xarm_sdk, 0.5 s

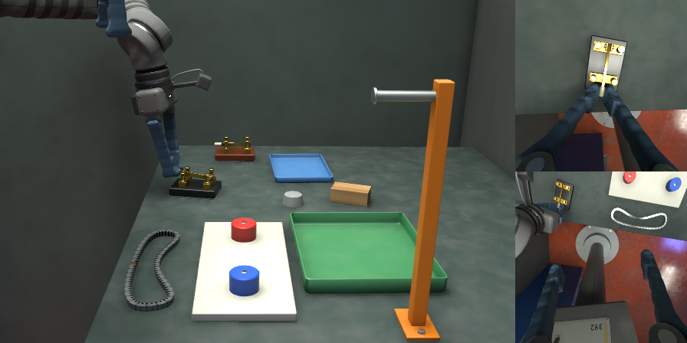R 327 -94 332, 0 0 -100, 3 -100 0, 124. L 435 51 46, 15 -8 -98, -46 -89 0, 8. Camera 247 -1039 419, 30 90 -33, 95 -31 1
right.set_servo_cartesian([327.0, -93.9, 332.2, -179.9, 0.0, 1.9])
right.set_gripper_position(850)
left.set_servo_cartesian([434.8, 50.7, 46.3, -180.0, -10.0, -27.2])
left.set_gripper_position(51)

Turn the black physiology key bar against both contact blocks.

left.set_servo_cartesian([434.2, 51.0, 34.6, -180.0, -10.1, -27.1])
left.set_gripper_position(325)
